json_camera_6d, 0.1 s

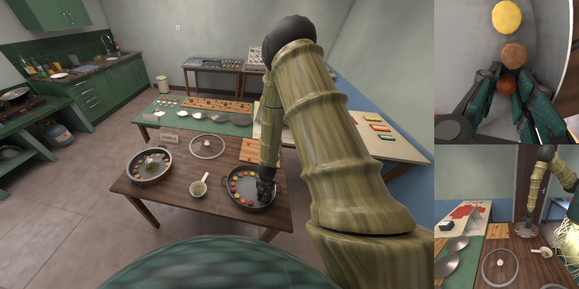R 260 299 808, 12 81 58, 72 33 -61, 26. Camera 803, 0 -72 -69
{"arm": {"position": [0.260, 0.299, 0.808], "rotation": [0.681, -0.491, 0.543, 0.723, 0.330, -0.608], "gripper": 0.026}}

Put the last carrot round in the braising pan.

{"arm": {"position": [0.260, 0.299, 0.808], "rotation": [0.680, -0.491, 0.544, 0.723, 0.330, -0.607], "gripper": 0.023}}
